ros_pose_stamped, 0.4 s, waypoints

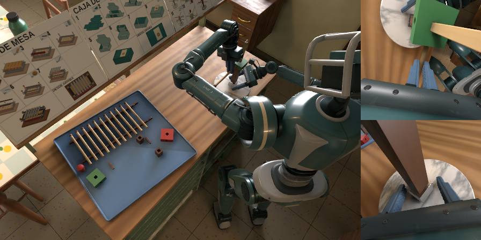R 496 119 860, 3 85 -52, 100 -4 0, 67. L 446 174 1014, -24 -18 -95, -70 -65 30, 9. Base. Camera -381 544 1916, 53 -10 -84, -11 -99 4
right_pose: {position: {x: 0.4964, y: 0.1193, z: 0.8597}, orientation: {x: -0.628, y: -0.606, z: -0.351, w: 0.338}}
right_gripper: {position: 0.0665}
left_pose: {position: {x: 0.4462, y: 0.1739, z: 1.0136}, orientation: {x: 0.904, y: -0.399, z: -0.077, w: 0.131}}
left_gripper: {position: 0.0087}
base: {forward: 0.0000, left: 0.0000, turn_left: 0.000}

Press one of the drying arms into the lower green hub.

right_pose: {position: {x: 0.4951, y: 0.1149, z: 0.8333}, orientation: {x: -0.637, y: -0.617, z: -0.333, w: 0.321}}
left_pose: {position: {x: 0.4469, y: 0.1761, z: 1.0126}, orientation: {x: 0.906, y: -0.396, z: -0.069, w: 0.135}}
left_gripper: {position: 0.0000}
base: {forward: 0.0003, left: -0.0003, turn_left: -0.001}
